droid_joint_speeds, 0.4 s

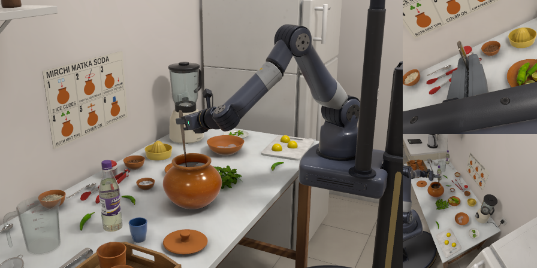R joints -59 46 78 -86 70 122, 524 371 301, 93 -27 -25, -28 -96 0, 2. Torso joints 543. Base. Camera -329 1737 817, 46 -82 -33, -88 -48 -3

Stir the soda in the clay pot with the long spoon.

[-0.22, 0.08, -0.15, 0.13, 0.19, -0.05, 1.00, 0.000, 0.000, 0.000, 0.000]
